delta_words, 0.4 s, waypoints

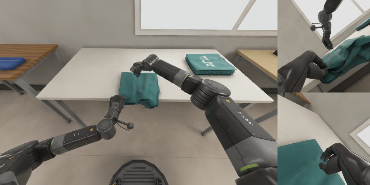R -16 450 580, -10 98 17, -47 -20 86, 10, tips 15 35 124, 21 60 125, 4 59 125, -13 58 121, -28 60 109. L -94 491 371, 11 70 70, -11 71 -69, 0, tips 15 -38 125, 21 -51 126, 5 -50 126, -12 -47 121, -28 -49 109. Base. Head 0 42. Camera 1310, 0 75 67, 100 0 0

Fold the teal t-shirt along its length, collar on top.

R right 65 up 3 near 13 tipnear 1 cw 3 open 2t500499500i500500500m500501500r500502500l500502500 L down 4 near 1 tipaway 0t505463481i497522490m500511494r500500500l500500500 B500500500
